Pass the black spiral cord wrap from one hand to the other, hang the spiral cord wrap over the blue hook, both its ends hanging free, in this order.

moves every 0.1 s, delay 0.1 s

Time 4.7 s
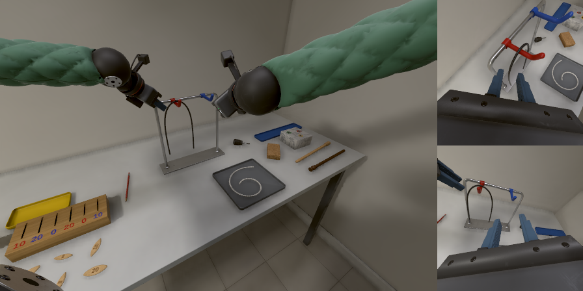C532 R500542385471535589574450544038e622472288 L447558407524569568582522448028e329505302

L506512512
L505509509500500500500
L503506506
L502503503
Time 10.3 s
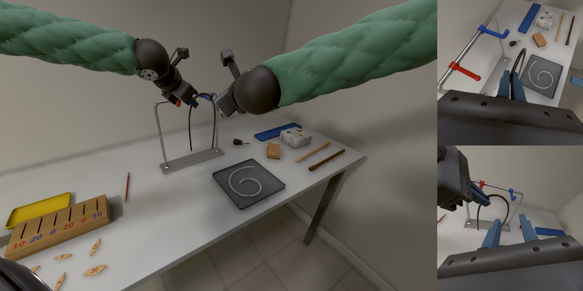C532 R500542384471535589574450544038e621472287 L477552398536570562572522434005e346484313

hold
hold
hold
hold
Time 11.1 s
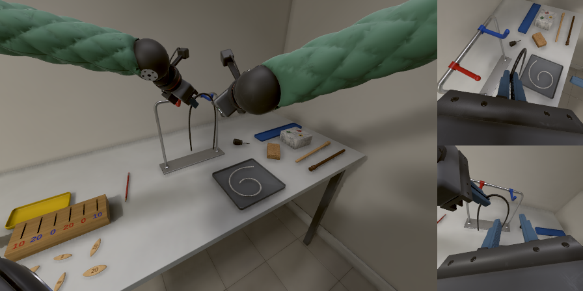C532 R500542384471535589574450544038e621472287 L477552398536570562572522434005e346484313

hold
hold
hold
hold
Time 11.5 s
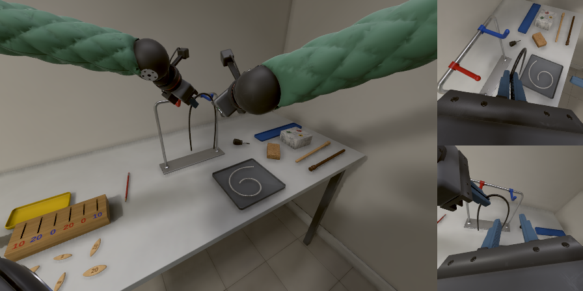C532 R500542384471535589574450544038e621472287 L477552398536570562572522434005e346484313

hold
hold
hold
hold
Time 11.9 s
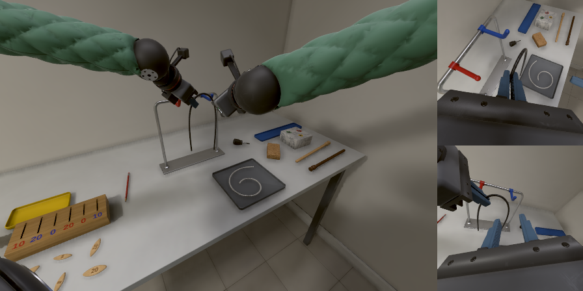C532 R500542384471535589574450544038e621472287 L477552398536570562572522434005e346484313

hold
hold
hold
hold
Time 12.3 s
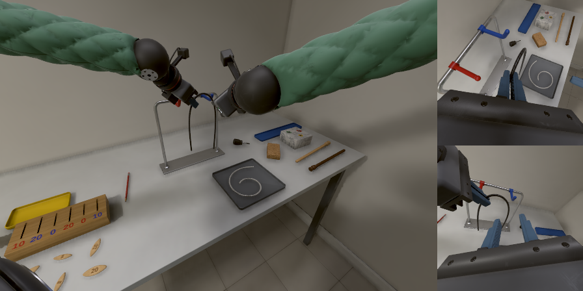C532 R500542384471535589574450544038e621472287 L477552398536570562572522434005e346484313

hold
hold
hold
hold
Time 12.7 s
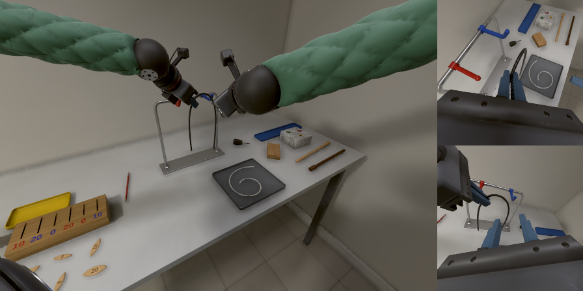C532 R500542384471535589574450544038e621472287 L477552398536570562572522434005e346484313

hold
R499501502499500501500
R498503508498500503500
R495507516497500505500
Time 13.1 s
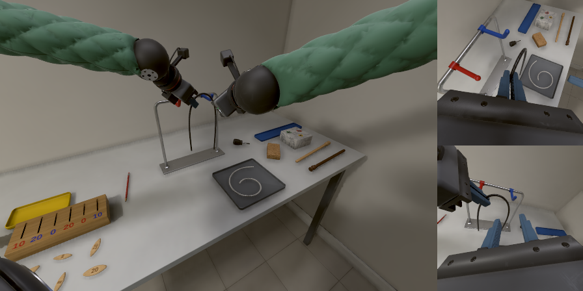C532 R499543386470536588575452545038e621473289 L477552398536570562572522434005e346484313

R493511523497500506500
R492513527496499507500
R492514527496499507500
R493511523498500505500
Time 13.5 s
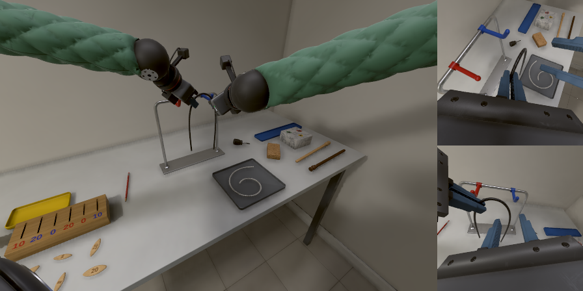C532 R495549398466538586579462548038e620483298 L477552398535570562572522434005e346484313

R492508519499500503500e489515519
R493506516499500502500
R494504513
R496504509
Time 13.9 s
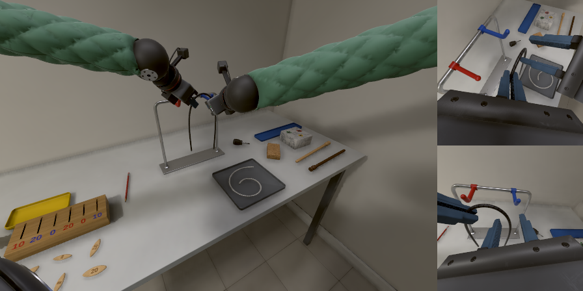C532 R492553407465538585580466549038e616488304 L477552398536570562572522434005e346484313

R498502505
R500500502
hold
hold
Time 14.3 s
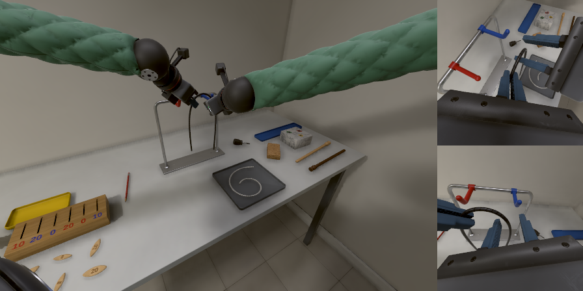C532 R491554408465538585580466549038e615489305 L477552398536570562572522434005e346484313

R501498498500500500462
hold
hold
hold
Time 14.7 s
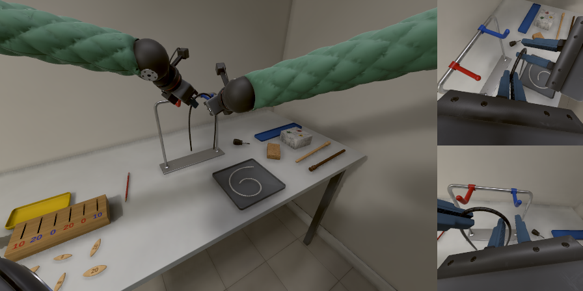C532 R492554408465538585580466549005e616489305 L477552398536570562572522434005e346484313

hold
hold
hold
hold
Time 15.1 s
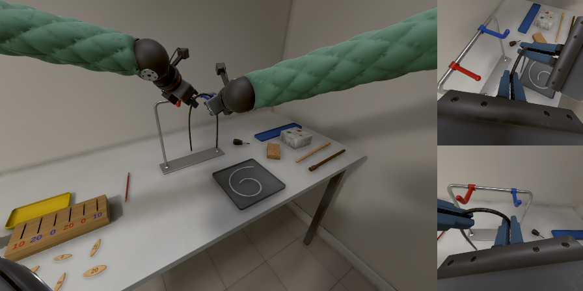C532 R492554408465538585580466549005e616489305 L477552398536570562572522434005e346484313

hold
hold
R500498498
hold
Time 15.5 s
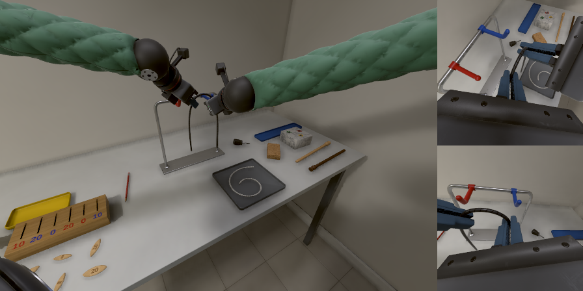C532 R491554408465538585580466549005e615489305 L477552398536570562572522434005e346484313

hold
R501498498
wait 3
L500498498500500500525
hold
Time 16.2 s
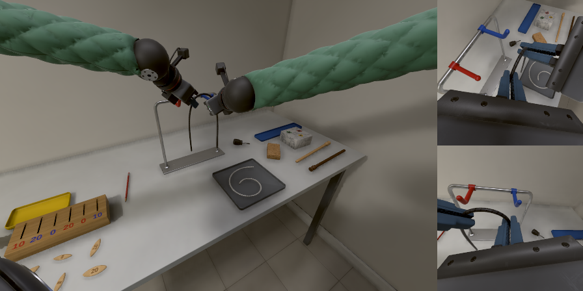C532 R491554408465538585580466549005e616488305 L477552398536570562572522434005e346484313

hold
hold
hold
hold
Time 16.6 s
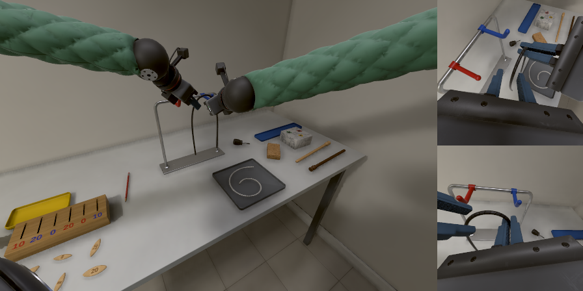C532 R491554408465538585580466549005e616488305 L477552398536570562572522434030e346484313

L501498498
L499495496
L497491492
R502497500501500499500 L493484485
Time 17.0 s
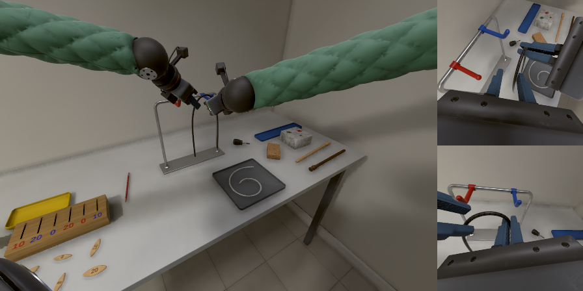C532 R491554408465538585580466549005e615488305 L476550396536570562572522434030e344485311

R505496503502500498500 L489479479
R511494509502500496500 L485475474
R515493516503501494500 L483475472
R518492523503501492500 L482476470
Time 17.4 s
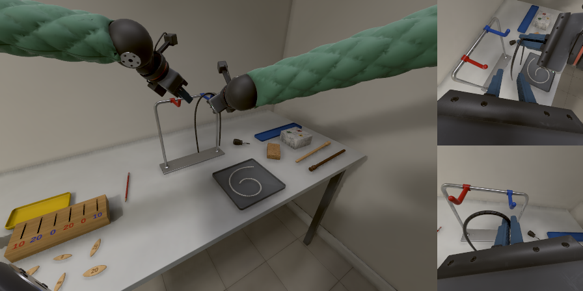C532 R496552413467538587578459547005e615486304 L470541386536570562572522434030e335490301

R517492528504501491500 L483478471500500500500
R511493530503501493500e481494507 L487483477
R502497530502501495500e476499512 L492489485
R495500530e474505517 L496494492
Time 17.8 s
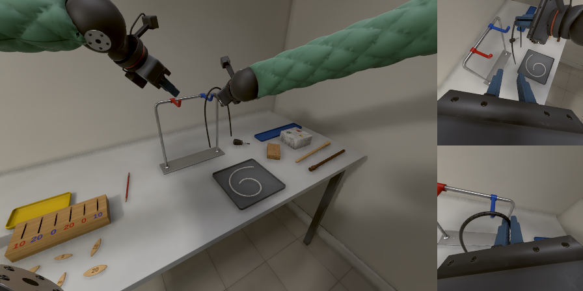C532 R500550427472537589574449544005e609483305 L464534377536570562572522434030e329498294

R489503527501500499500e475511520
R489506520e480513519
R491510514
R494513506
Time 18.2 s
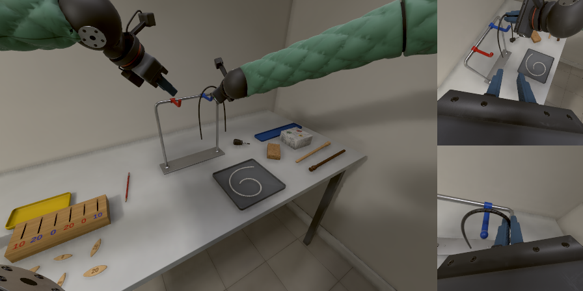C532 R495555437473537589573448544005e601487311 L464534376536570562572522434030e328498293

R496516500
R498515498
R499513498
R500509498
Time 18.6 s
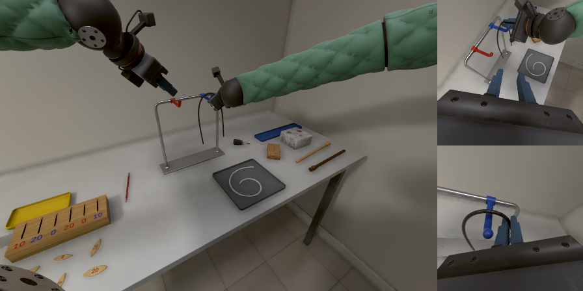C532 R494561438473537589573448544005e601493315 L464534376536570562572522434030e328498293

R500505498
hold
hold
hold
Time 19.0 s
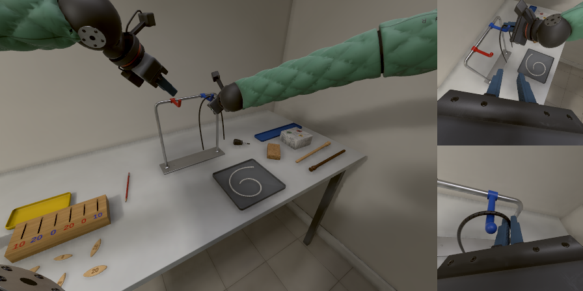C532 R494563437473537589573448544005e601494316 L464534376536570562572522434030e328498293

hold
hold
hold
hold
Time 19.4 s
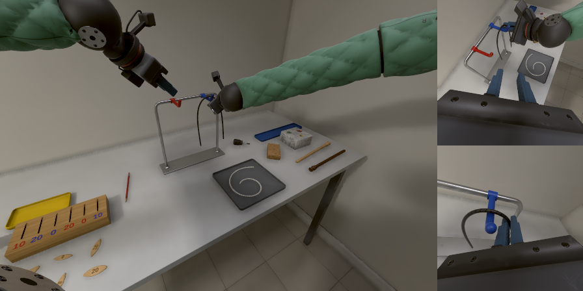C532 R494563437473537589573448544005e601494316 L464534376536570562572522434030e328498293

hold
hold
hold
hold
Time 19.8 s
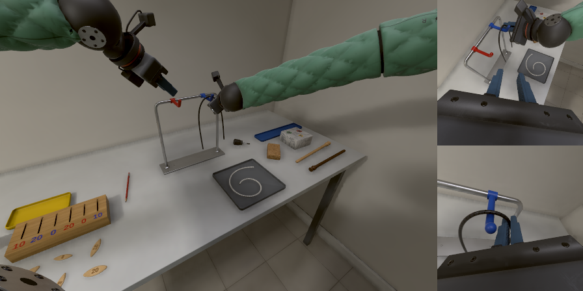C532 R494563437473537589573448544005e601494316 L464534376536570562572522434030e328498293

hold
hold
hold
hold
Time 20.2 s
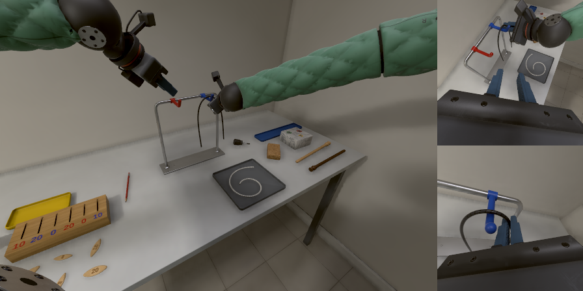C532 R494563437473537589573448544005e601494316 L464534376536570562572522434030e328498293

hold
hold
hold
hold
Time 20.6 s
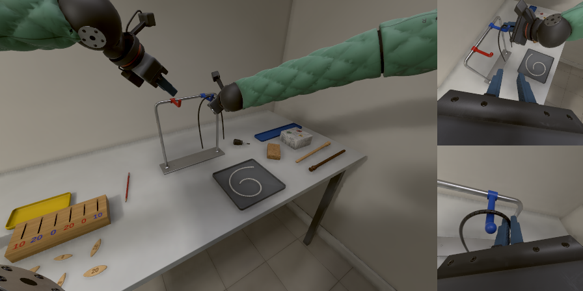C532 R494563437473537589573448544005e601494316 L464534376536570562572522434030e328498293

hold
hold
hold
hold
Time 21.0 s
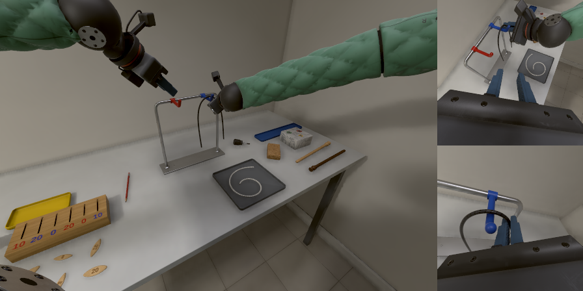C532 R494563437473537589573448544005e601494316 L464534376536570562572522434030e328498293

hold
hold
hold
hold
